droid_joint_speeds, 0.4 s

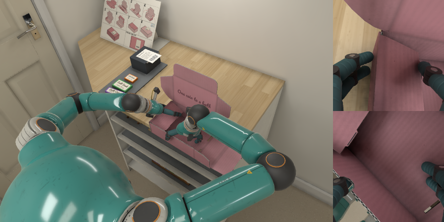R joints 109 60 -83 115 -88 56 -54, 465 -24 38, 6 40 -92, 68 -69 -25, 99, tips 0 -58 145, 12 54 147, -12 62 145. L joints 68 51 -41 127 -149 85 -14, 550 102 44, 67 -19 -71, -3 -97 23, 66, tips 0 51 145, 12 -29 147, -12 -34 147. Torso joints 383. Base. Camera -26 -443 913, 48 47 -74, 62 -78 -10

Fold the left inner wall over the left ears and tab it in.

[0.00, 0.00, 0.00, 0.00, 0.00, 0.00, 0.00, 0.24, 0.000, 0.000, 0.000, 0.000, 0.000, 0.000, 0.000, 0.000, 0.000, 0.16, -0.07, -0.13, -0.13, 0.10, 0.24, -0.12, 0.51, 0.000, 0.000, 0.000, 0.000, 0.017, 0.000, 0.000, 0.000, 0.000, 0.000, 0.000, 0.000, 0.000]
